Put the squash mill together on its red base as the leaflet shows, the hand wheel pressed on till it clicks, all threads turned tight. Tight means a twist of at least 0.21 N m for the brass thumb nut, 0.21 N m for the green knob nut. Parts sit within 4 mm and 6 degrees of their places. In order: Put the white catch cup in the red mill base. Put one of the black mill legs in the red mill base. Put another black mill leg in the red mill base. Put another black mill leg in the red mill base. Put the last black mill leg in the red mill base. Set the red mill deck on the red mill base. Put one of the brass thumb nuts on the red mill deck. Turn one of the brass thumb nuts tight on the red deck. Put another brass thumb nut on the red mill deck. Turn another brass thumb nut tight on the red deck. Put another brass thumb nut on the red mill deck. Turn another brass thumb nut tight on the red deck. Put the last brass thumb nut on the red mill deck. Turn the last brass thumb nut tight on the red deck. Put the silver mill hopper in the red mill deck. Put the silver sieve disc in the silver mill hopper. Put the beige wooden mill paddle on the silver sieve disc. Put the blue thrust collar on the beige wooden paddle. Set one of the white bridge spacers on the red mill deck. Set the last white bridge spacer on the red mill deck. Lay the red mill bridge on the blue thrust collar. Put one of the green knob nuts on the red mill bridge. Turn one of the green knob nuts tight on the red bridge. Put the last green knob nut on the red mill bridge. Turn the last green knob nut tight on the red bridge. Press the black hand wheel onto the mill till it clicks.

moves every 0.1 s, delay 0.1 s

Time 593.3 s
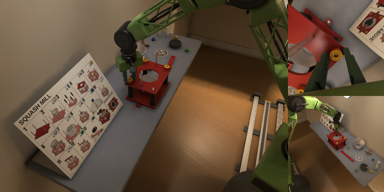C546 R488681456500600500418500442035e576552421

R500500500500497501465
R500500500500501501500
R500500500500509500500
R500500500500524500500
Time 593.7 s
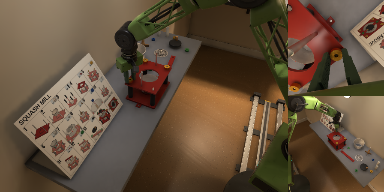C546 R488681456500600500417500444025e576552421

R500500501500536500500
R500500501500540500500
R500500501500541500500
R500500500500541500500
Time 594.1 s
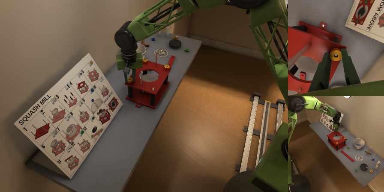C546 R487681456499600500400499498025e576552421

R500500501500541500500
R500500501500541500500
R501500501500541500500
R501500501500541500500
